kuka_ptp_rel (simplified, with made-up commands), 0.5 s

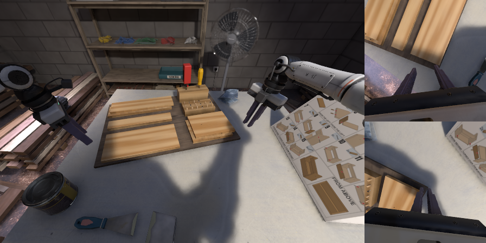R joints 90 31 -99 42 -72 85 67, 613 -302 94, -4 19 -98, -85 -52 -7, 14. L joints 100 65 -104 88 102 -76 -25, 506 376 120, 10 -18 -98, -72 -69 5, 60. Torso joints 312. Base. Head 0 43. Camera 153 0 527, 73 0 -68, 0 -100 0

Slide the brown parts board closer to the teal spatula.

R: PTP_REL {A1 -2.07, A2 -2.74, A3 -0.38, A4 -4.84, A5 -0.97, A6 -0.92, A7 -7.31}
R: GRIP(0.0)
L: PTP_REL {A1 -6.63, A2 -8.17, A3 -0.69, A4 -17.54, A5 2.84, A6 0.50, A7 -15.37}
L: GRIP(0.1)
SET_torso({t1 0.8})
